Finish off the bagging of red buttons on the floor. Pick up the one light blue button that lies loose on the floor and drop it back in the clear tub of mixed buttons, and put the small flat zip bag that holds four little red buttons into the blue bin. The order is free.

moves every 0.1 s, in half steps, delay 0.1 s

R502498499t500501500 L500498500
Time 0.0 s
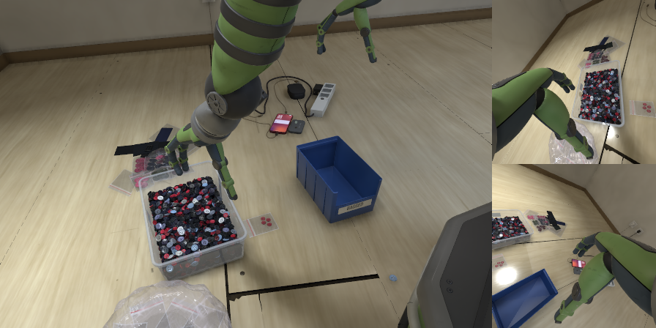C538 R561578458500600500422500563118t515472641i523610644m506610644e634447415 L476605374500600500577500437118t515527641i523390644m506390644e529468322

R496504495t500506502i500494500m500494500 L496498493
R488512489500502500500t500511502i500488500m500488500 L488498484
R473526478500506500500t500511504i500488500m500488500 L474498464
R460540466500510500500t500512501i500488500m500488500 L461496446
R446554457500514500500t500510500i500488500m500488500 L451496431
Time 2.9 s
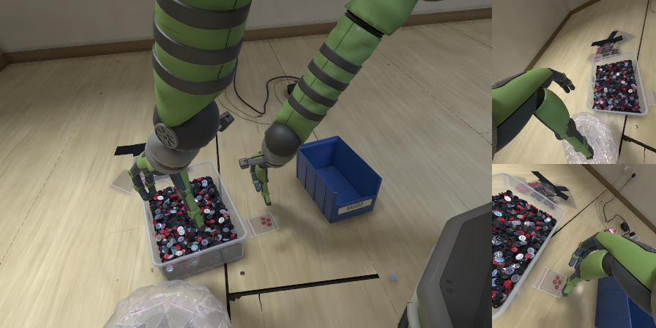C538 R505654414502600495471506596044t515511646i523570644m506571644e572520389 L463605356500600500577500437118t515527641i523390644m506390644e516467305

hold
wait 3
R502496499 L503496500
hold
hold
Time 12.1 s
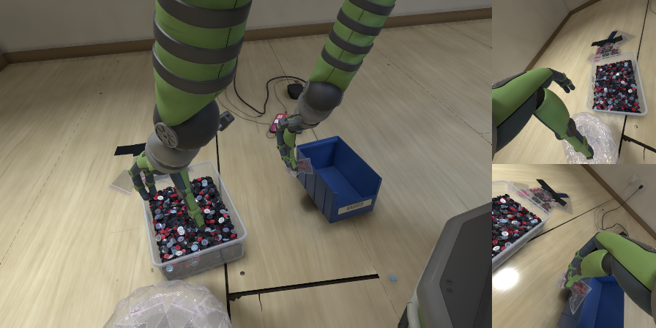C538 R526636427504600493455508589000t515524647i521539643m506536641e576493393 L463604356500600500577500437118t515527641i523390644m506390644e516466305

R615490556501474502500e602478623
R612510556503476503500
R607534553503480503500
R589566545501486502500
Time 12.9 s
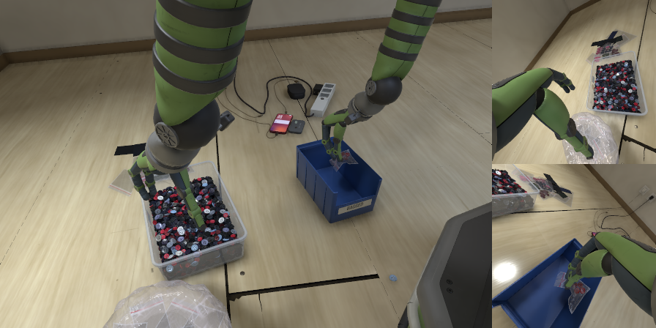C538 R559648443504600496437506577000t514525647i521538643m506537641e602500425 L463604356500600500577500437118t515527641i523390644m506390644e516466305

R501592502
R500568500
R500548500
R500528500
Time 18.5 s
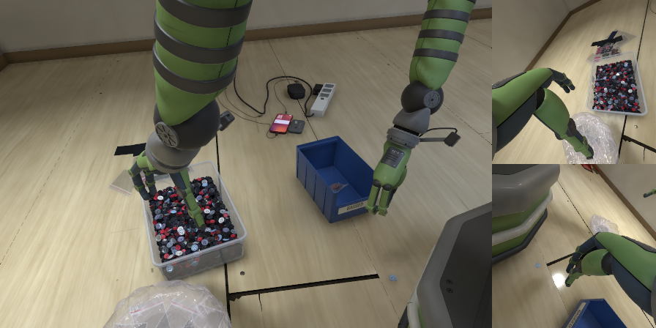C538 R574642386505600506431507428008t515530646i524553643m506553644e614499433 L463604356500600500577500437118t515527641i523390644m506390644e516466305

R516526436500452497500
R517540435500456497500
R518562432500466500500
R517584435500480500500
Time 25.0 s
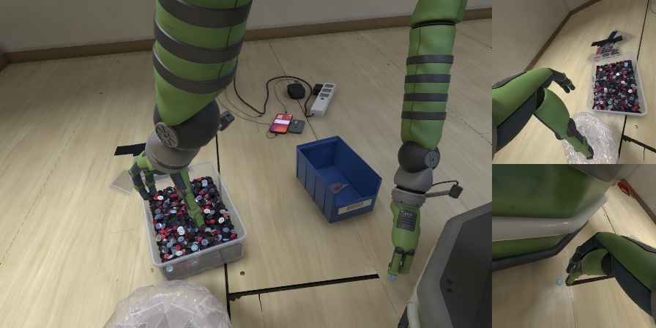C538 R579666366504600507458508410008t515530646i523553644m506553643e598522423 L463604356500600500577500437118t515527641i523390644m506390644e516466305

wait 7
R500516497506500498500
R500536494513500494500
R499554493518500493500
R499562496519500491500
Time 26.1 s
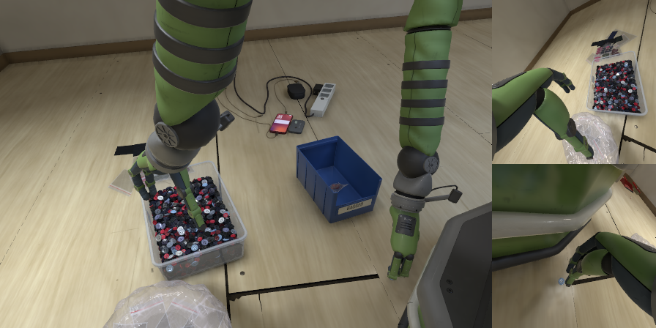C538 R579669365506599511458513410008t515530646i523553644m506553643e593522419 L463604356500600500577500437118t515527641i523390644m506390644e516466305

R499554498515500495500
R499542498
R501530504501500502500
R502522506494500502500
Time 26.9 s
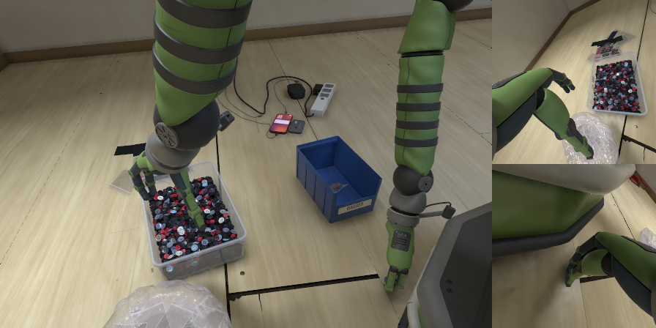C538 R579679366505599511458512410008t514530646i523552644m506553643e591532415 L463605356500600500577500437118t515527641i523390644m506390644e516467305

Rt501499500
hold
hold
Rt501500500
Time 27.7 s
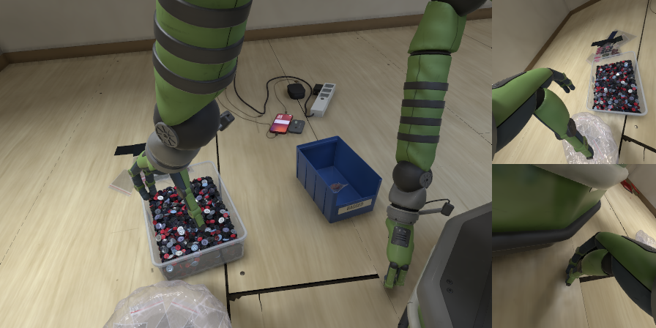C538 R579679366503600507458508410004t515531646i523550644m506551644e601536424 L463604356500600500577500437118t515527641i523390644m506390644e516467305

Rt501503500m500499499
Rt501507500i499496499m500499499
hold
hold
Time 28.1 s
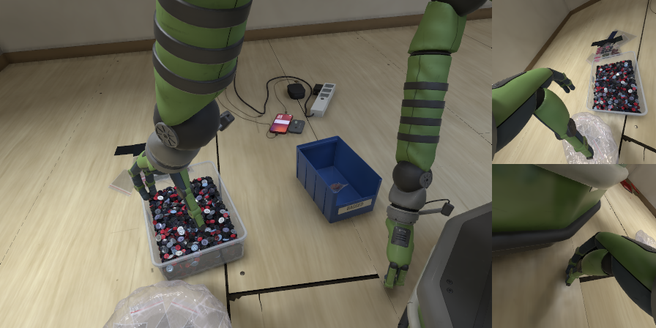C538 R579680366503600507458508410003t515532646i523550644m506549644e601536424 L463604356500600500577500437118t515527641i523390644m506390644e516467305

R503496503i499496498
R501484502
R499462498
R495438497m500497499
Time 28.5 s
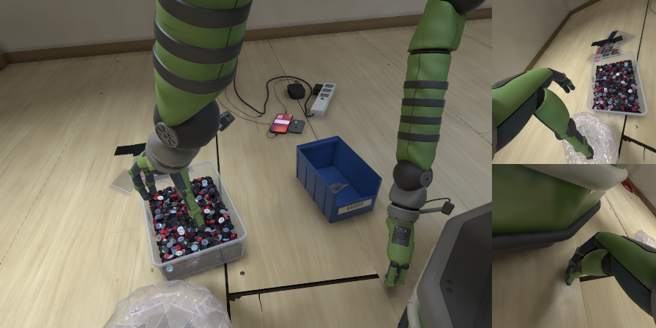C538 R579678367504600507458508410002t515532646i523549644m506550644e601535424 L463605356500600500577500437118t515527641i523390644m506390644e516467305

R493428495
R495434497
R496454495
R499474498
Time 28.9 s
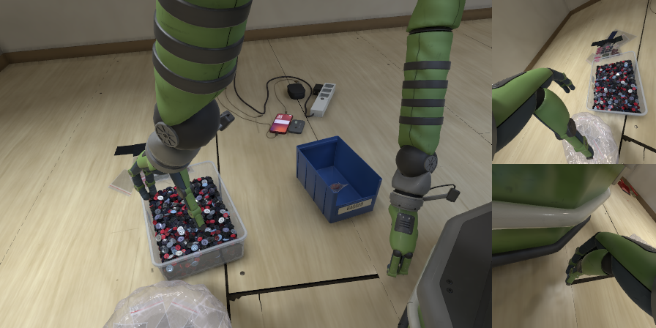C538 R578668366504600507458508410002t515532646i523549644m507549644e597524422 L463604356500600500577500437118t515527641i523390644m506390644e516466305

hold
hold
hold
R497498500
R486492502
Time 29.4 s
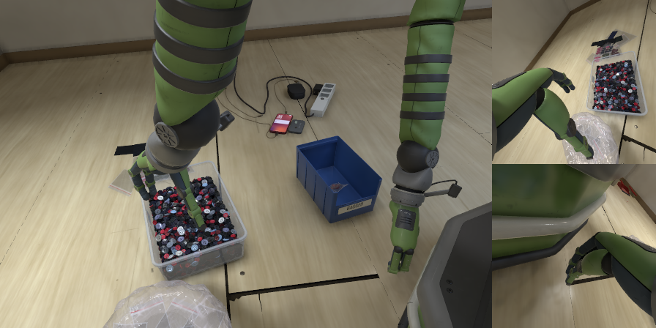C538 R578666366504600507458508410002t515532646i523549644m507549644e596521422 L463604356500600500577500437118t515527641i523390644m506390644e516466305

R468486506
R441472514
R419462523500502503500
R399450530498512504500
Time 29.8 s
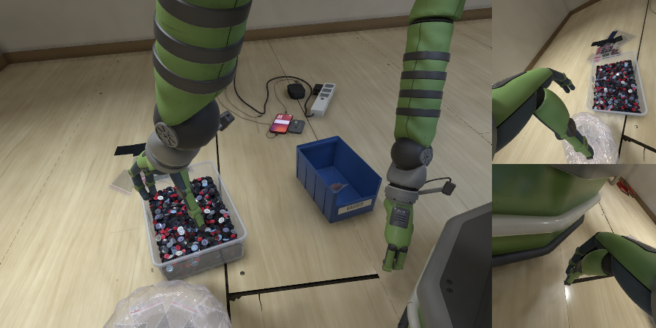C538 R574664367504600507458508410002t515532646i523549644m507549644e599521425 L463604356500600500577500437118t515527641i523390644m506390644e516466305

R390446535495522507500
R384444534494530508500
R384444534494536511500
R383446533492538512500
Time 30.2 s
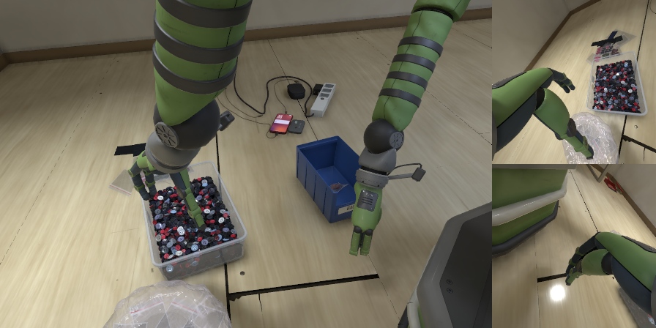C538 R556655372502600505449505414002t515532646i523549644m507549644e610524432 L463604356500600500577500437118t515527641i523390644m506390644e516466305

R383450533492540512500
R386458533491542514500
R384464532491544514500
R387474532493544514500
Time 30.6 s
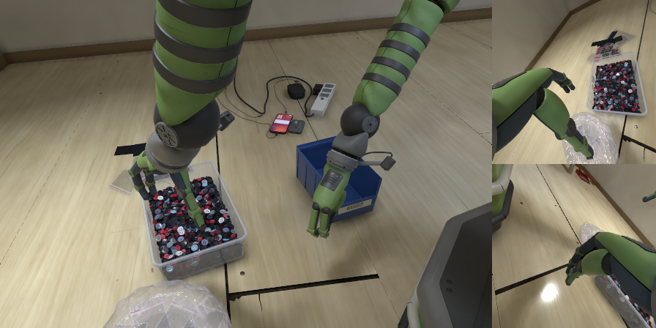C538 R536647378496600500431498428002t515532646i523549644m507549644e608521431 L463604356500600500577500437118t515527641i523390644m506390644e516466305

R387480532493544514500t500506499i500497499m499497498
R384486532493542514500
R383492533492542512500
R381496534492542512500
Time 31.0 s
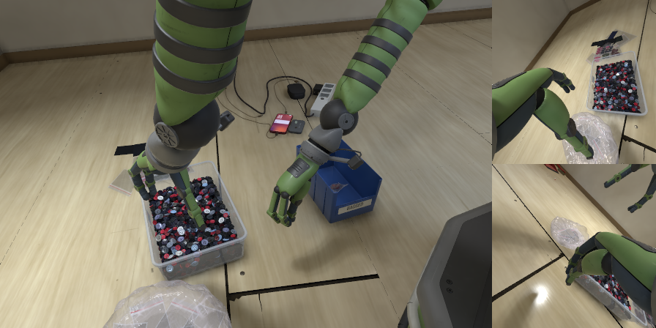C538 R516643383488599498415489448002t515532646i524549644m506549644e599518424 L463604356500600500577500437118t515527641i523390644m506390644e516466305

R377498535492542512500
R376504534493540514500
R376512534495538512500
R382530531496532511500
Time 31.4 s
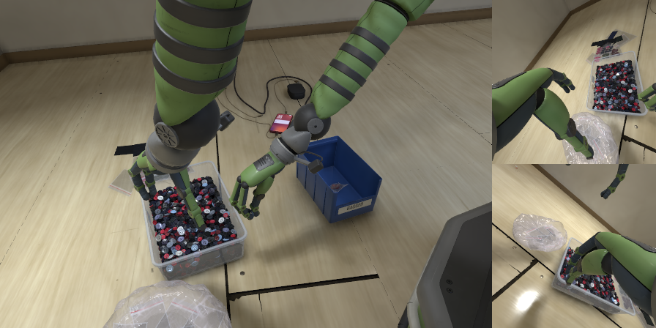C538 R495643389481598496406481471002t515533646i524549644m506549644e590523416 L463604356500600500577500437118t515527641i523390644m506390644e516466305

R389548528497526508500
R414562519497516505500
R439564516
R461564516
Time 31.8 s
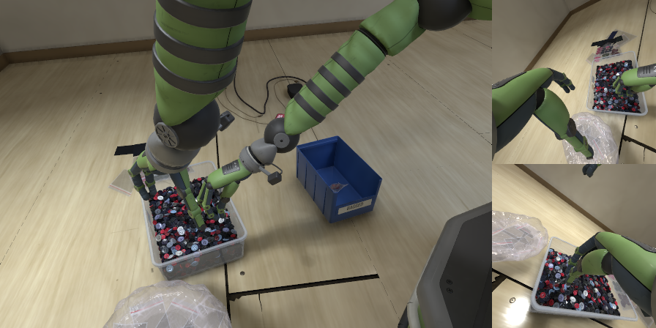C538 R475650393476597496404476487002t515533646i524549644m506549644e585540406 L463604356500600500577500437118t515527641i523390644m506390644e516466305

R475558514501502502500
R489550512
R499534508
hold
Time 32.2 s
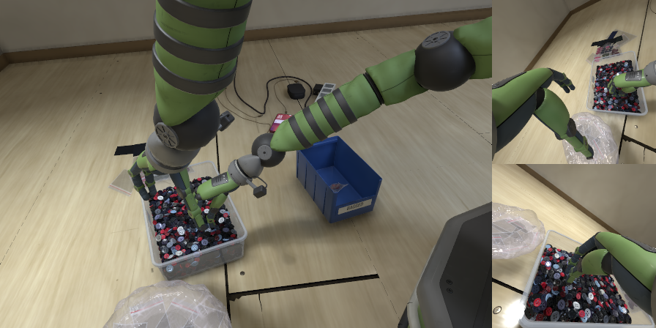C538 R469660395476597496404476489002t515533646i524549644m506549644e588562394 L463604356500600500577500437118t515527641i523390644m506390644e516466305

hold
hold
hold
hold
hold
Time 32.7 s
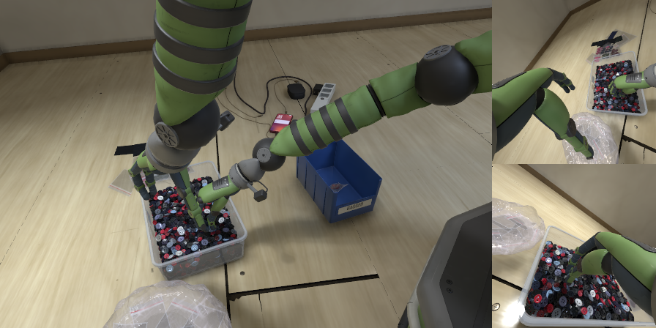C538 R469662396475597497404475489002t515533646i524549644m506549644e588565392 L463604356500600500577500437118t515527641i523390644m506390644e516466305

R500496497
hold
hold
R502496499
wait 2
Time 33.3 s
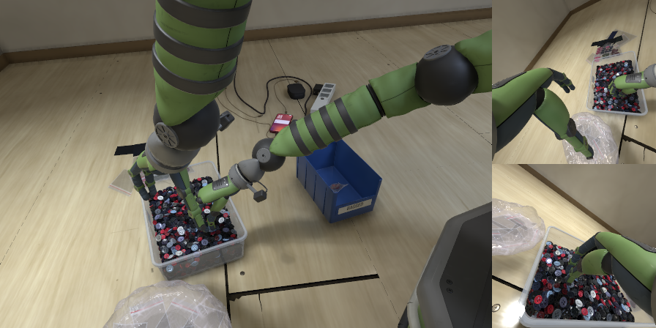C538 R469662395475597497404475489002t515533646i524549644m506549644e588565391 L463605356500600500577500437118t515527641i523390644m506390644e516466305

Rt501505500i499497499
R502494499t500502500i499498499m500499499
R502492499t500499500i500501500m500501500
R502490499
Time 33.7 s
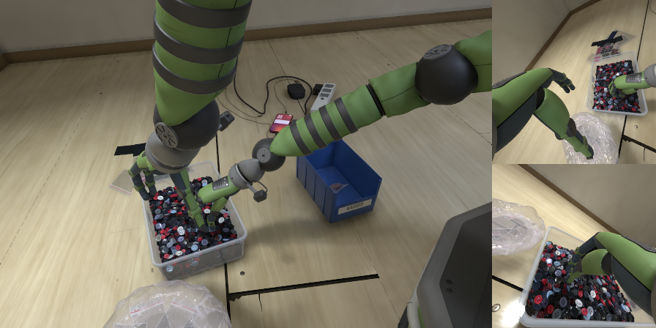C538 R469662395475597497404475489002t515532646i524549644m506549644e588565392 L463604356500600500577500437118t515527641i523390644m506390644e516466305

R502488499t500498500i500502500m500502500
R500482500t500497500i500502500m500502500
R502472499t500496500i500503500m500503500
R505448496t500491501i500509500m500508500
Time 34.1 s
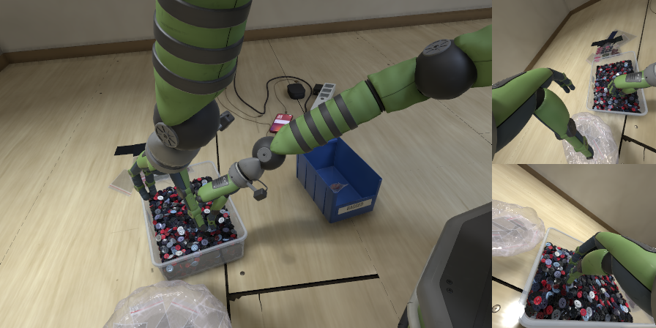C538 R469660395475597497404475489006t515531646i524552644m506552644e588563394 L463604356500600500577500437118t515527641i523390644m506390644e516466305

R510424494t500486501i500513500m500513500
R525404492t500482500i500517500m500516500
R539398493t500485499i500514500m500514500
R551396495
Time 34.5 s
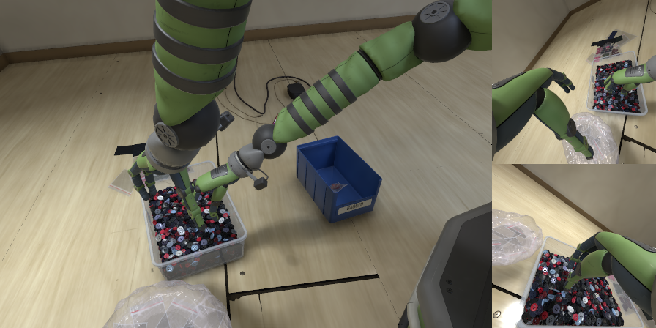C538 R470649394475597497404474488032t515517647i524565644m506564644e584545402 L463605356500600500577500437118t515527641i523390644m506390644e516466305

R561398494i499504500
R559412491
R549434489
R532460491
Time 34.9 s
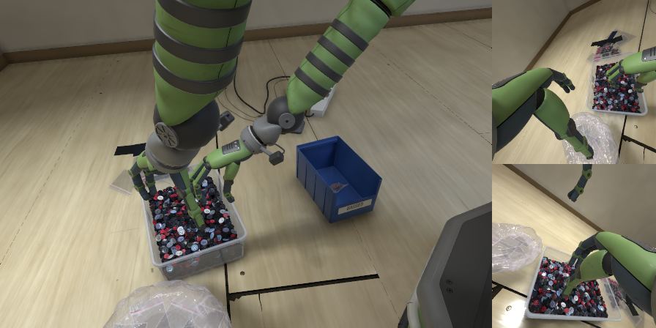C538 R479632393475597497404474489050t514509646i523573644m506573644e581515406 L463604356500600500577500437118t515527641i523390644m506390644e516466305

hold
R506492498
hold
hold
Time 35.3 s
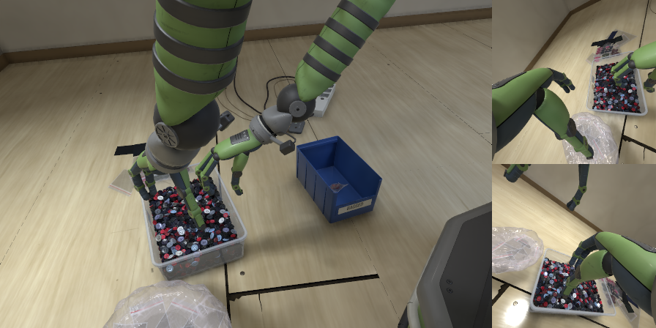C538 R483628392475597497404475489050t514509646i523574644m506573644e582507406 L463605356500600500577500437118t515527641i523390644m506390644e516466305

hold
hold
hold
R500498500
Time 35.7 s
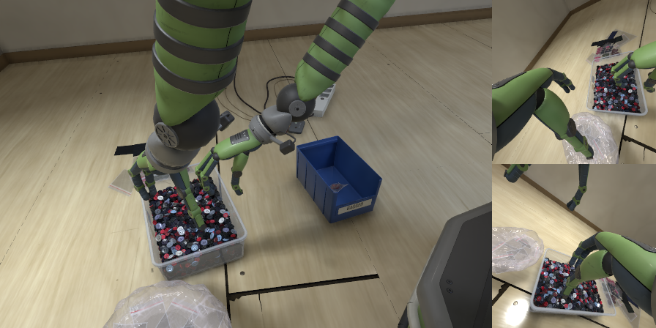C538 R483628392475597497404475489050t514509646i523574644m506573644e582507406 L463604356500600500577500437118t515527641i523390644m506390644e516466305

hold
hold
hold
hold
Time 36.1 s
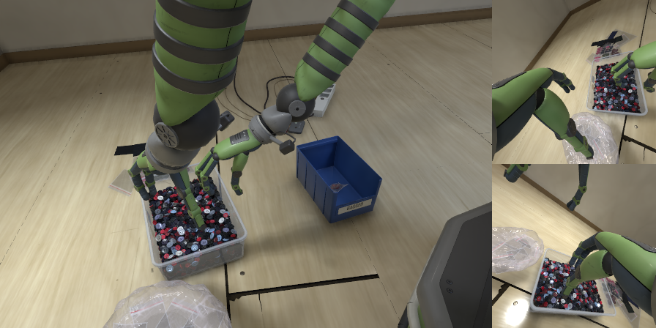C538 R483628392475597497404475489050t514509646i523574644m506573644e582508406 L463604356500600500577500437118t515527641i523390644m506390644e516466305

hold
hold
hold
hold
hold
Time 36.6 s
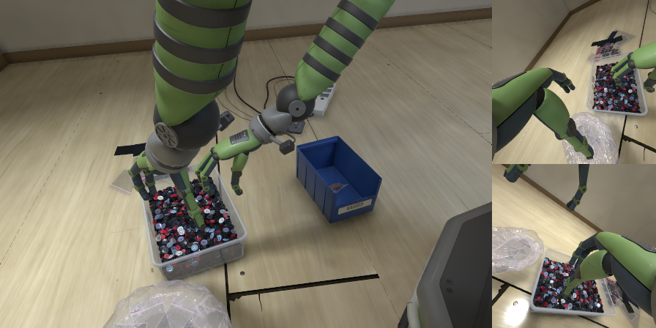C538 R483628392475597497404475489050t514509646i523574644m506573644e582508406 L463604356500600500577500437118t515527641i523390644m506390644e516466305

hold
hold
hold
hold
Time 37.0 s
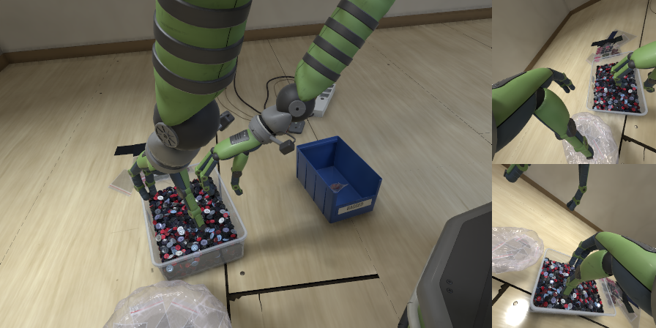C538 R483628392475597497404475489050t514509646i523574644m506573644e582508406 L463604356500600500577500437118t515527641i523390644m506390644e516466305

hold
hold
hold
hold
hold
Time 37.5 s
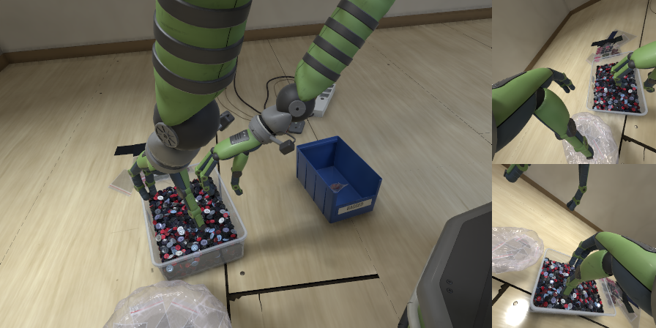C538 R483628392475597497404475489050t514509646i523574644m506573644e582508406 L463604356500600500577500437118t515527641i523390644m506390644e516466305

hold
hold
hold
hold
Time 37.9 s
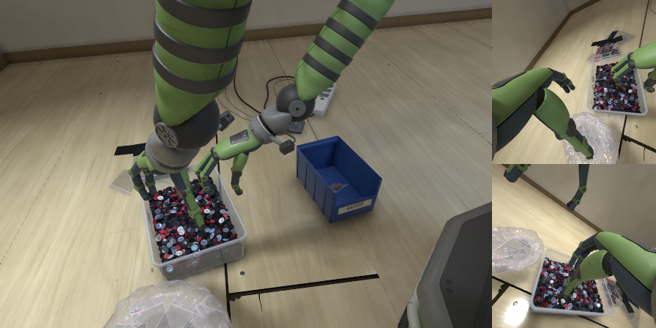C538 R483628392475597497404475489050t514509646i523574644m506573644e582508406 L463604356500600500577500437118t515527641i523390644m506390644e516466305

hold
hold
hold
hold
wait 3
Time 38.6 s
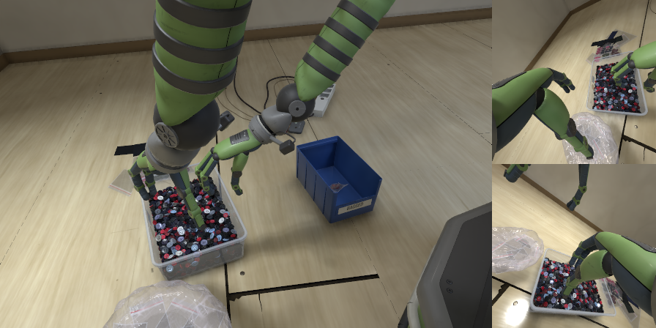C538 R483628392475597497404475489050t514509646i523574644m506573644e582508406 L463604356500600500577500437118t515527641i523390644m506390644e516466305

hold
hold
hold
hold
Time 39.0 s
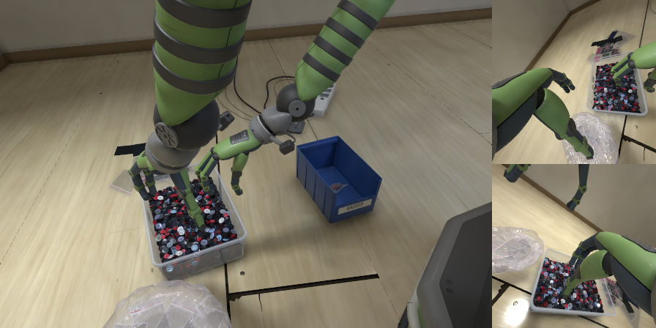C538 R483628392475597497404475489050t514509646i523574644m506573644e582508406 L463604356500600500577500437118t515527641i523390644m506390644e516466305

hold
hold
hold
hold
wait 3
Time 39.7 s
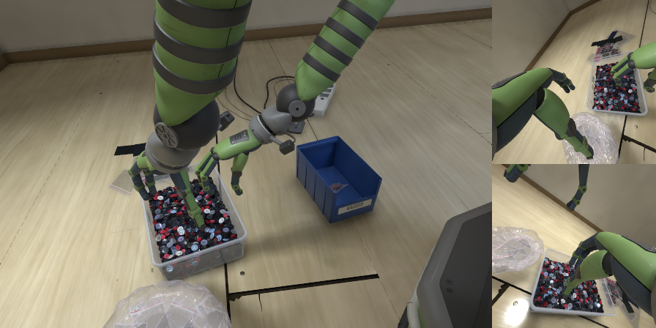C538 R483628392475597497404475489050t514509646i523574644m506573644e582508406 L463604356500600500577500437118t515527641i523390644m506390644e516466305

hold
hold
hold
hold
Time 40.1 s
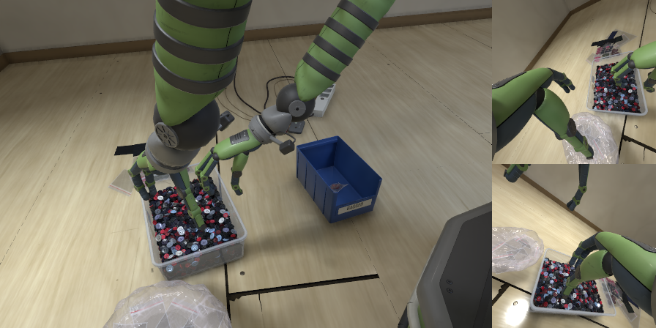C538 R483628392475597497404475489050t514509646i523574644m506573644e582508406 L463604356500600500577500437118t515527641i523390644m506390644e516466305

hold
hold
hold
hold
hold
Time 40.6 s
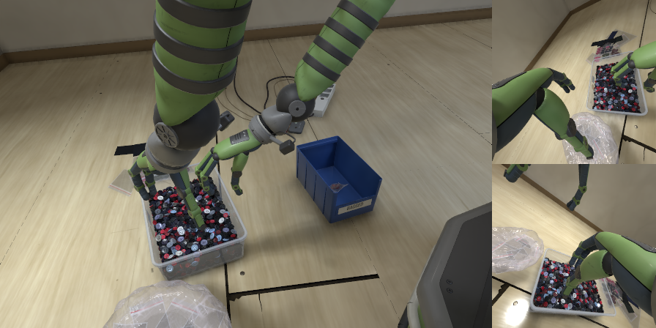C538 R483628392475597497404475489050t514509646i523574644m506573644e582508406 L463604356500600500577500437118t515527641i523390644m506390644e516466305

hold
hold
hold
hold
hold
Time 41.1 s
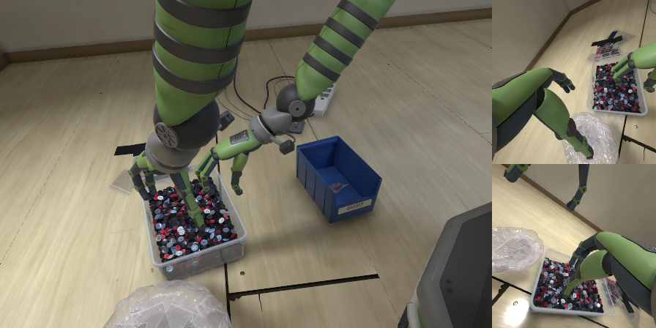C538 R483628392475597497404475489050t514509646i523574644m506573644e582508406 L463604356500600500577500437118t515527641i523390644m506390644e516466305

hold
hold
hold
hold
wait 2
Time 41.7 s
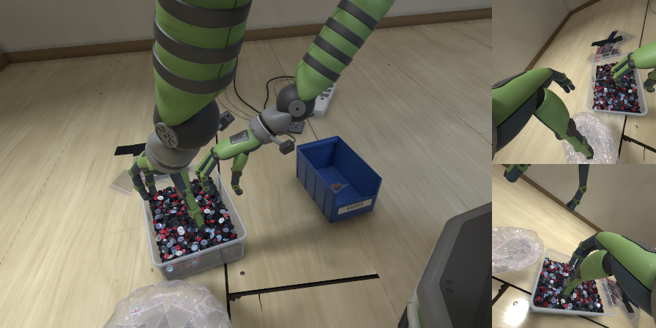C538 R483628392475597497404475489050t514509646i523574644m506573644e582508406 L463604356500600500577500437118t515527641i523390644m506390644e516466305

hold
hold
hold
hold
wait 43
done
